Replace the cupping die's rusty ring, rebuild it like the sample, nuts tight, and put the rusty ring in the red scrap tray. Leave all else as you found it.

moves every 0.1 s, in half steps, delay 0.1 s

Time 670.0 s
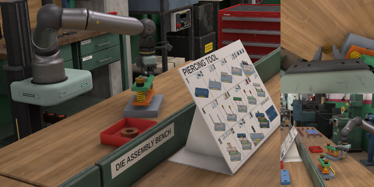C517 R505627698500600501528501404033e420552674

R499448477499396498500e487514490
R499450477500396500500e490512493
R497450477498396501500e493510494
R499448477500396500500e491486504
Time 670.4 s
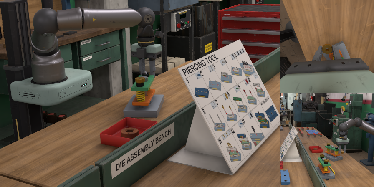C517 R505615693500600501588500453033e417555672

R498450475500396500500e492482506
R498452475499396498500e492492501
R496458471500396500500e491486504
R496468465500394500500e493488503
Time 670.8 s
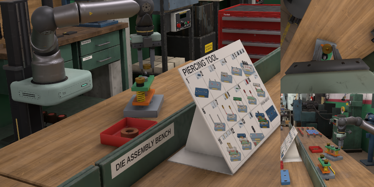C517 R504605687500600500595500530033e415553672

R496478460500398500500e493490503
R497488458500410500500e495502498
R497494464499424498500
R497500473499448498500
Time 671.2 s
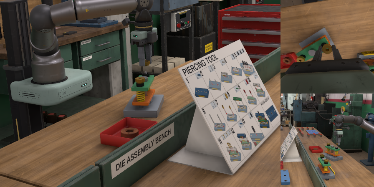C517 R503600678500600500551500586033e414551673

R497500484500470500500
R499498494498486501500
R501500497
R500500500500498500500
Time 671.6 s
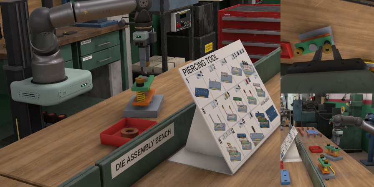C517 R503600675500600500533500595033e413554671

hold
hold
R500510500
R500520500500502500500
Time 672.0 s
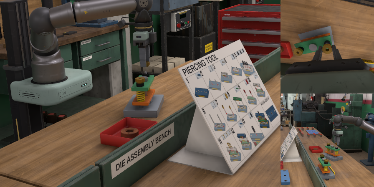C517 R503600675500600500532500595033e413554671

R500522500
R500518500
R500516500
R500512500
